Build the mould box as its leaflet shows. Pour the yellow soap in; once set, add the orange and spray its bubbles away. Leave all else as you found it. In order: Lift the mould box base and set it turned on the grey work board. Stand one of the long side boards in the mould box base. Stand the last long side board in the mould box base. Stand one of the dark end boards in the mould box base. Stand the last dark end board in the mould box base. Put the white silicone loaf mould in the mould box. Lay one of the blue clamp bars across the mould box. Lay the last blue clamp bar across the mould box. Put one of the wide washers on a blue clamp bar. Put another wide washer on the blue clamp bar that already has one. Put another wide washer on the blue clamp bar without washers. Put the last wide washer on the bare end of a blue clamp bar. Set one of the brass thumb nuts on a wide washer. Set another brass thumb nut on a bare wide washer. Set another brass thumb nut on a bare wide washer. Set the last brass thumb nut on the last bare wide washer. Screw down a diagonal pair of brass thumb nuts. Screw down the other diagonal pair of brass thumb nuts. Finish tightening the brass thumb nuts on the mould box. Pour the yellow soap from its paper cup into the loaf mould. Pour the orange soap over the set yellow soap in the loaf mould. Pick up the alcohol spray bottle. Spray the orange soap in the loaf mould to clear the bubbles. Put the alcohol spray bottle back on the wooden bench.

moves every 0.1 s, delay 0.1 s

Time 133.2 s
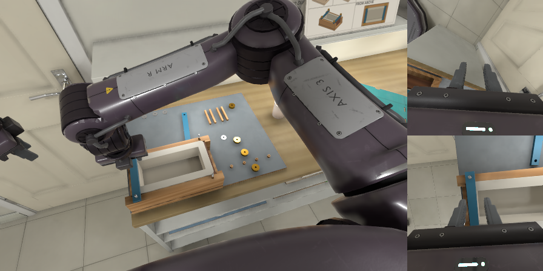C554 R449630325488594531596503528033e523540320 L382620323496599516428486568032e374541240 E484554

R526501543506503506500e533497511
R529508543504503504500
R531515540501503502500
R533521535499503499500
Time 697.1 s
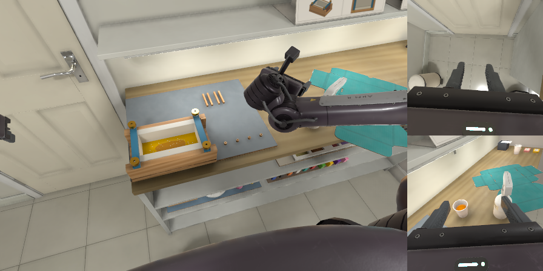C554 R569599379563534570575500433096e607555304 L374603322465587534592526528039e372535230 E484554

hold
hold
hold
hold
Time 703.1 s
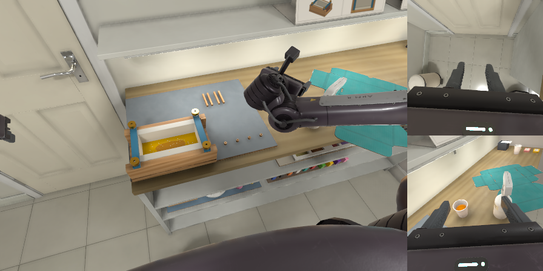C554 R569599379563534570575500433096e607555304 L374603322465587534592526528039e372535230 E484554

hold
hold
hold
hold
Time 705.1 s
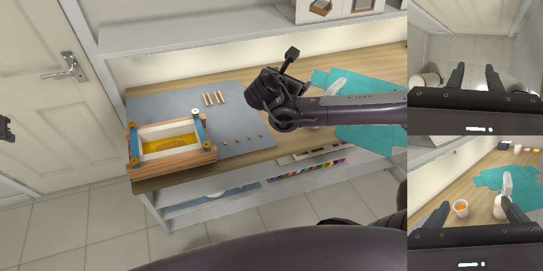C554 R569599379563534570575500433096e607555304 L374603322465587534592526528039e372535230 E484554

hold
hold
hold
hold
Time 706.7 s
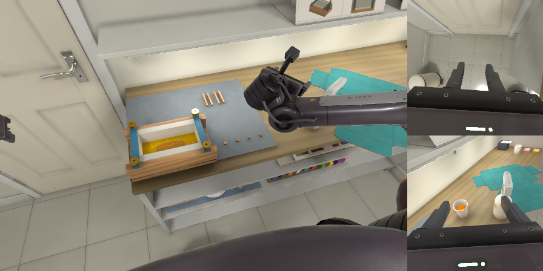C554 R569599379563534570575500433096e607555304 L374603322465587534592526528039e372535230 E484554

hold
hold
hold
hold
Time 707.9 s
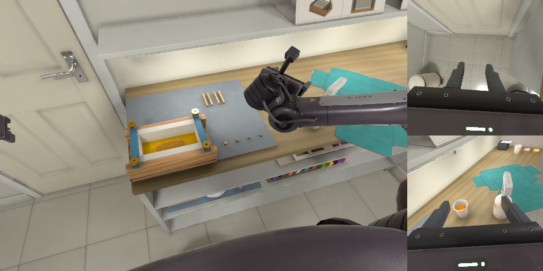C554 R569599379563534570575500433096e607555304 L374603322465587534592526528039e372535230 E484554

hold
hold
hold
hold
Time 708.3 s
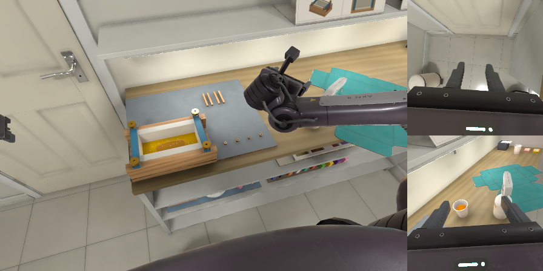C554 R569599379563534570575500433096e607555304 L374603322465587534592526528039e372535230 E484554

hold
hold
hold
hold
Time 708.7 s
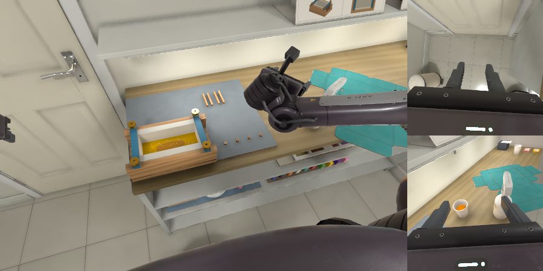C554 R569599379563534570575500433096e607555304 L374603322465587534592526528039e372535230 E484554

hold
hold
hold
hold
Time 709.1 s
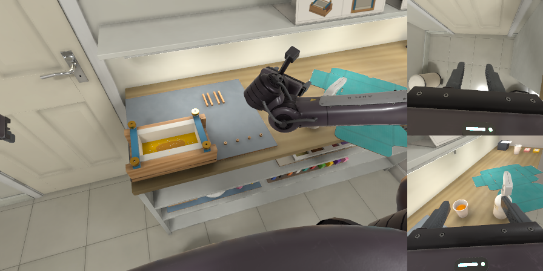C554 R569599379563534570575500433096e607555304 L374603322465587534592526528039e372535230 E484554

hold
hold
hold
hold
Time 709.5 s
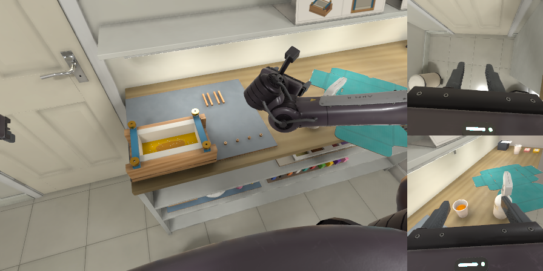C554 R569599379563534570575500433096e607555304 L374603322465587534592526528039e372535230 E484554

hold
hold
hold
hold
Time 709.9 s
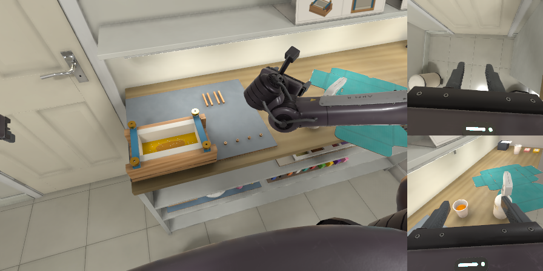C554 R569599379563534570575500433096e607555304 L374603322465587534592526528039e372535230 E484554

hold
hold
hold
hold
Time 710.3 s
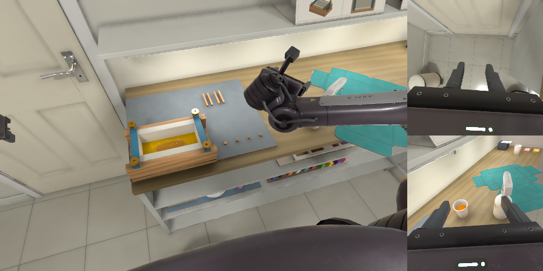C554 R569599379563534570575500433096e607555304 L374603322465587534592526528039e372535230 E484554

hold
hold
hold
hold
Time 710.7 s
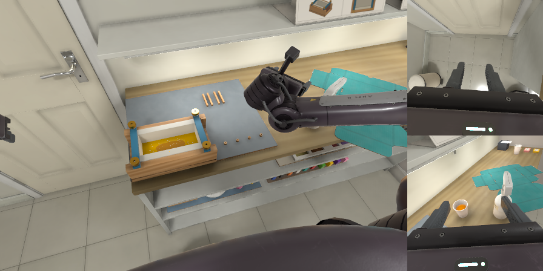C554 R569599379563534570575500433096e607555304 L374603322465587534592526528039e372535230 E484554

hold
hold
hold
hold
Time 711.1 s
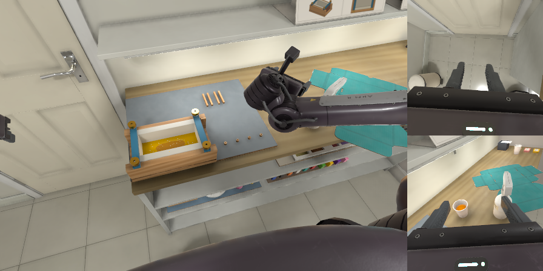C554 R569599379563534570575500433096e607555304 L374603322465587534592526528039e372535230 E484554

hold
hold
hold
hold
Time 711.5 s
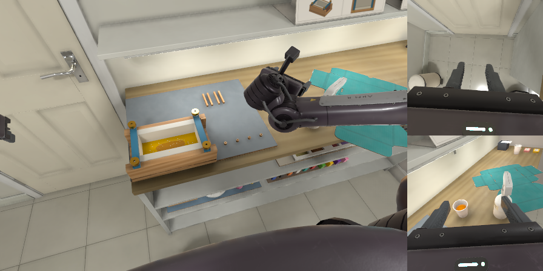C554 R569599379563534570575500433096e607555304 L374603322465587534592526528039e372535230 E484554

hold
hold
hold
hold
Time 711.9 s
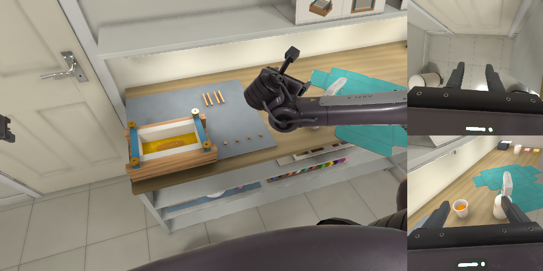C554 R569599379563534570575500433096e607555304 L374603322465587534592526528039e372535230 E484554

hold
hold
hold
hold
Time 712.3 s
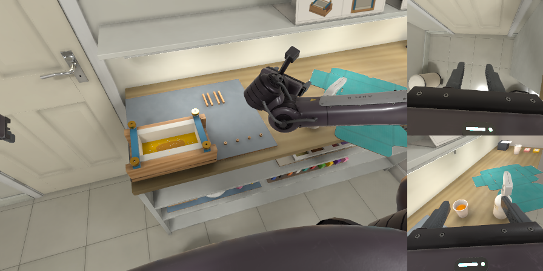C554 R569599379563534570575500433096e607555304 L374603322465587534592526528039e372535230 E484554

hold
hold
hold
hold
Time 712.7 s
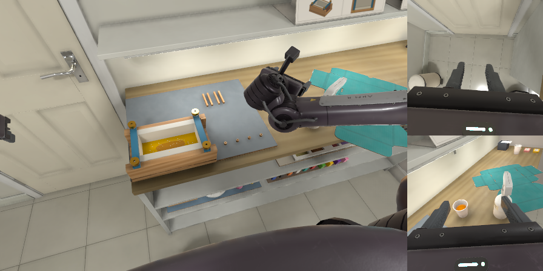C554 R569599379563534570575500433096e607555304 L374603322465587534592526528039e372535230 E484554

hold
hold
hold
hold
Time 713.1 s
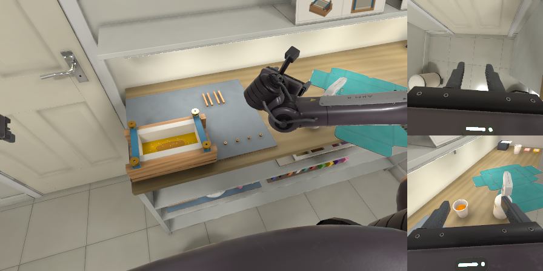C554 R569599379563534570575500433096e607555304 L374603322465587534592526528039e372535230 E484554

hold
hold
hold
hold
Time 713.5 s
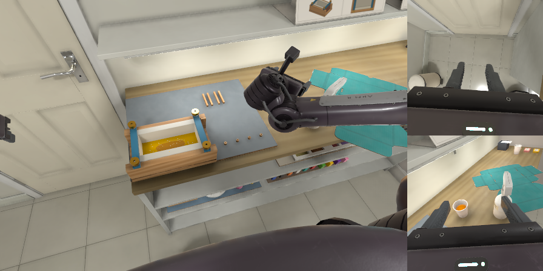C554 R569599379563534570575500433096e607555304 L374603322465587534592526528039e372535230 E484554

hold
hold
hold
hold
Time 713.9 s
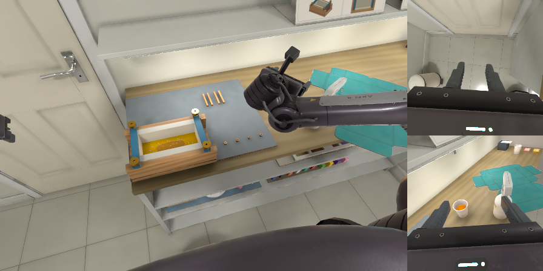C554 R569599379563534570575500433096e607555304 L374603322465587534592526528039e372535230 E484554

hold
hold
hold
hold
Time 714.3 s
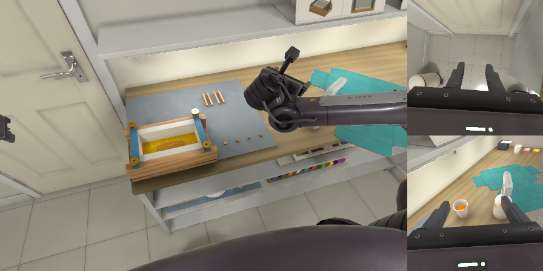C554 R569599379563534570575500433096e607555304 L374603322465587534592526528039e372535230 E484554

hold
hold
hold
hold
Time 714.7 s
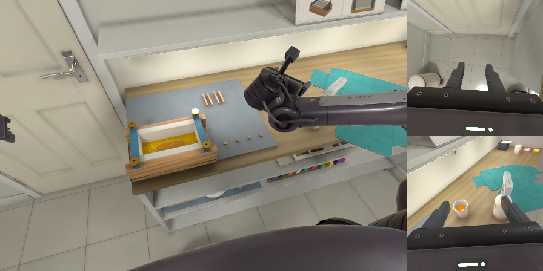C554 R569599379563534570575500433096e607555304 L374603322465587534592526528039e372535230 E484554

hold
hold
hold
hold
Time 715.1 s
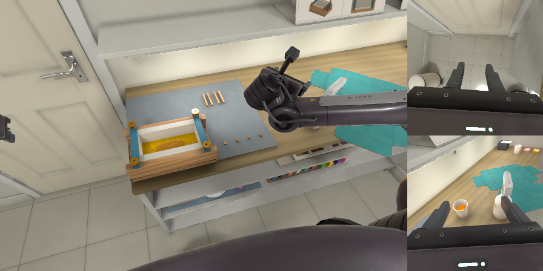C554 R569599379563534570575500433096e607555304 L374603322465587534592526528039e372535230 E484554

hold
hold
hold
hold
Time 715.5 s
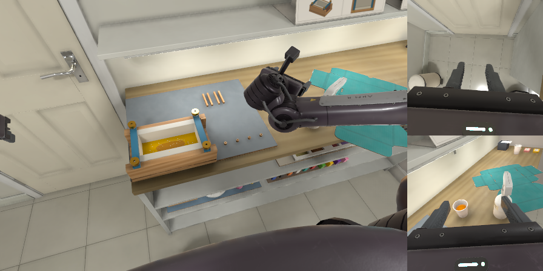C554 R569599379563534570575500433096e607555304 L374603322465587534592526528039e372535230 E484554

hold
hold
hold
hold
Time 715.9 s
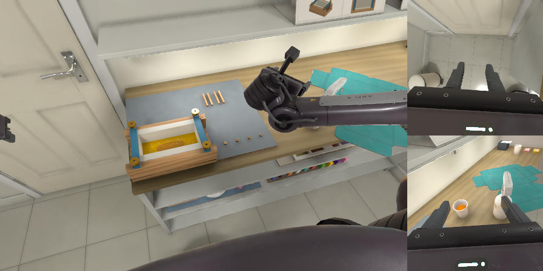C554 R569599379563534570575500433096e607555304 L374603322465587534592526528039e372535230 E484554

hold
hold
hold
hold
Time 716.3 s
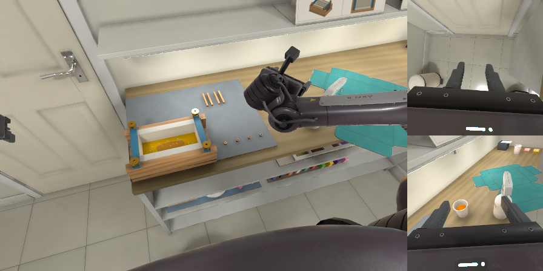C554 R569599379563534570575500433096e607555304 L374603322465587534592526528039e372535230 E484554

hold
hold
hold
hold
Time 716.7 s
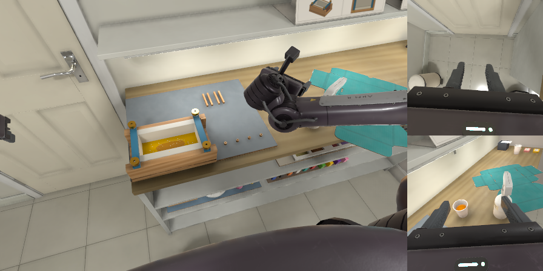C554 R569599379563534570575500433096e607555304 L374603322465587534592526528039e372535230 E484554

hold
hold
hold
hold
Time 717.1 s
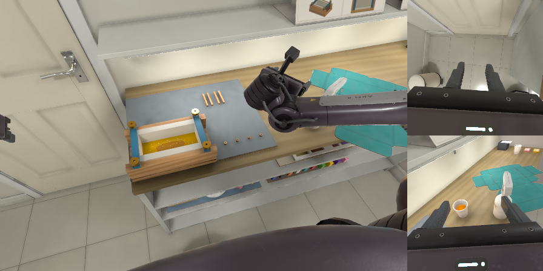C554 R569599379563534570575500433096e607555304 L374603322465587534592526528039e372535230 E484554

hold
hold
hold
hold
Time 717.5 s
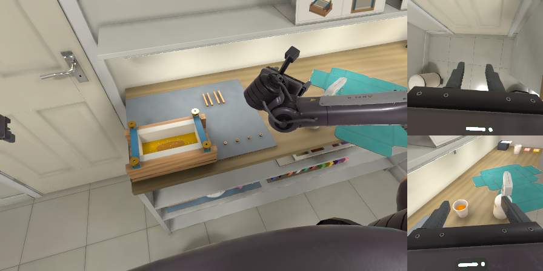C554 R569599379563534570575500433096e607555304 L374603322465587534592526528039e372535230 E484554

hold
hold
hold
hold
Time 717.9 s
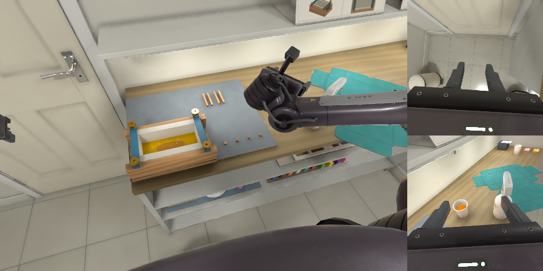C554 R569599379563534570575500433096e607555304 L374603322465587534592526528039e372535230 E484554

hold
hold
hold
hold
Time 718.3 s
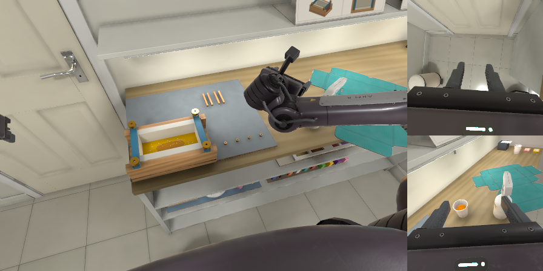C554 R569599379563534570575500433096e607555304 L374603322465587534592526528039e372535230 E484554

hold
hold
hold
hold
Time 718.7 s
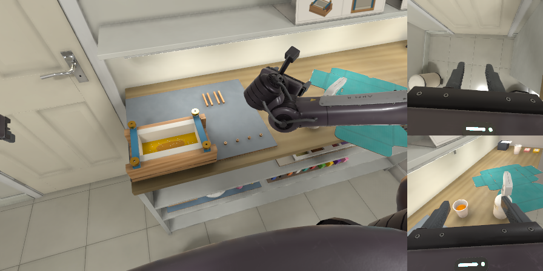C554 R569599379563534570575500433096e607555304 L374603322465587534592526528039e372535230 E484554

hold
hold
hold
hold
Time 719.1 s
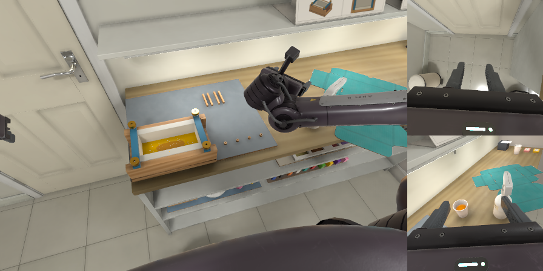C554 R569599379563534570575500433096e607555304 L374603322465587534592526528039e372535230 E484554

hold
hold
hold
hold
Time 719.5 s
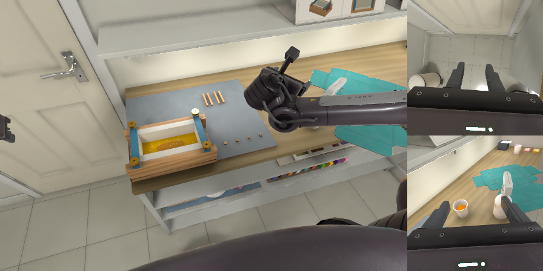C554 R569599379563534570575500433096e607555304 L374603322465587534592526528039e372535230 E484554

hold
hold
hold
hold
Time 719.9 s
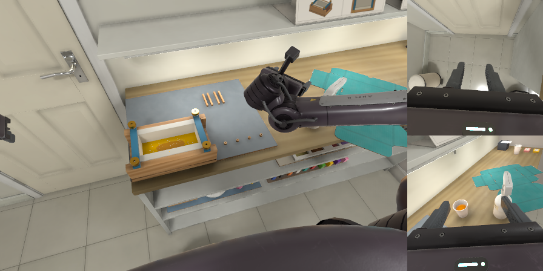C554 R569599379563534570575500433096e607555304 L374603322465587534592526528039e372535230 E484554

hold
hold
hold
hold
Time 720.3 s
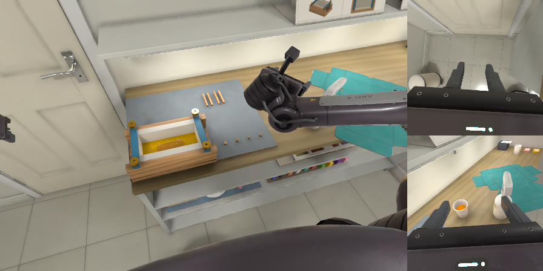C554 R569599379563534570575500433096e607555304 L374603322465587534592526528039e372535230 E484554

hold
hold
hold
hold
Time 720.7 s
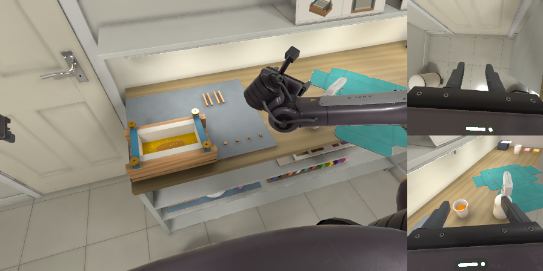C554 R569599379563534570575500433096e607555304 L374603322465587534592526528039e372535230 E484554

hold
hold
hold
hold
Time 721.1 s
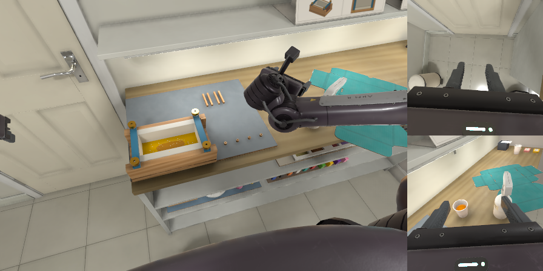C554 R569599379563534570575500433096e607555304 L374603322465587534592526528039e372535230 E484554

hold
hold
hold
hold
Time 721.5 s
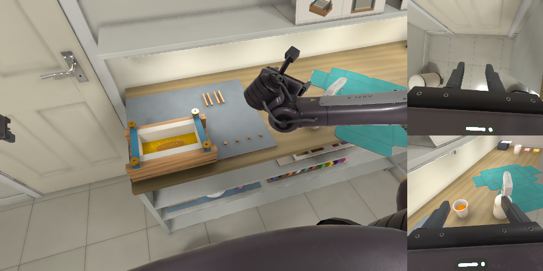C554 R569599379563534570575500433096e607555304 L374603322465587534592526528039e372535230 E484554

hold
hold
hold
hold
